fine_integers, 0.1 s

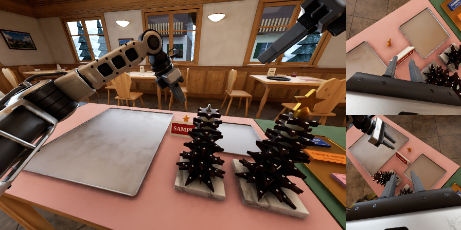R 463 -132 1131, 37 52 -77, 81 -58 0, 38. L 565 83 986, 32 -40 -86, -77 -63 0, 32. Base. Camera 130 19 1131, 87 19 -45, 21 -98 0
46337,-13218,113117,-23972,-12278,-8682,3817,56521,8346,98602,25534,-12127,7058,3182,0,0,0

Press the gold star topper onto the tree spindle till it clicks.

46355,-13209,113067,-23971,-12289,-8666,3817,60411,8993,95402,24975,-12949,6904,3182,8,1,0
